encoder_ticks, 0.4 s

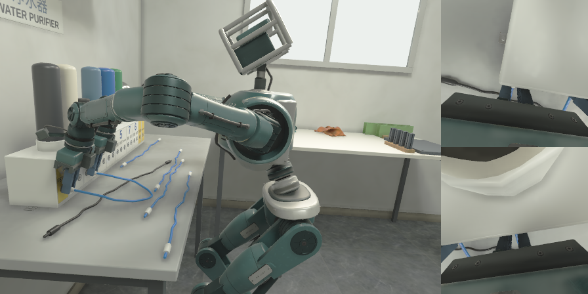R joints 100 -8 -103 59 -86 74 -111, 545 113 52, 26 7 -96, -1 -100 -7, 12. L joints 114 47 -121 94 -83 62 -137, 550 252 51, 28 -6 -96, -3 -100 6, 12. Torso joints 256. Base. Camera 163 981 363, -2 -97 -23, -100 0 7
3190,1952,882,2718,1068,2890,784,12,3349,2582,674,3122,1103,2758,492,12,256,0,0,2048

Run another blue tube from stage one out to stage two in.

3190,1952,882,2716,1069,2891,782,27,3349,2581,675,3122,1103,2759,492,27,256,0,0,2048
